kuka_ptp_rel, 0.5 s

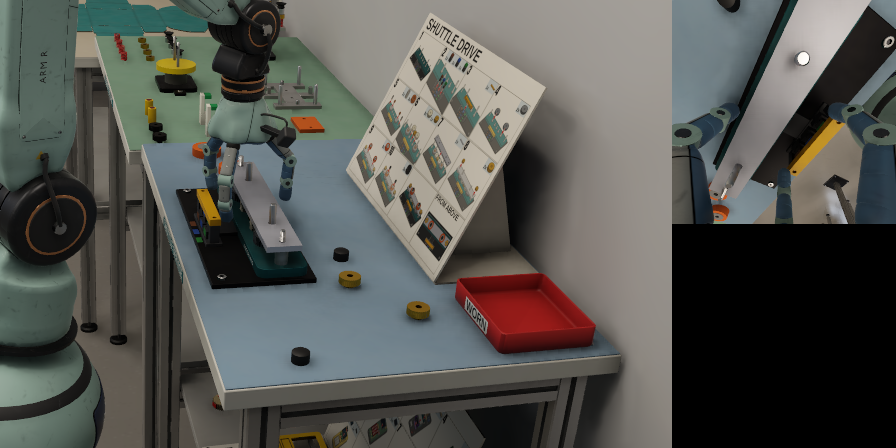R joints -26 -16 132 -6 52 -151, 252 119 65, 3 2 -100, -100 1 -3, 110, tips 0 -63 146, 55 31 146, -54 31 147. Torso joints 147. Base. Camera -56 -1230 639, 29 87 -40, 96 -29 8

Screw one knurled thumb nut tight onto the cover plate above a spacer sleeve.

PTP_REL {A1 -0.29, A2 -1.29, A3 -1.57, A4 0.14, A5 2.87, A6 -0.04}
GRIP(110.4)
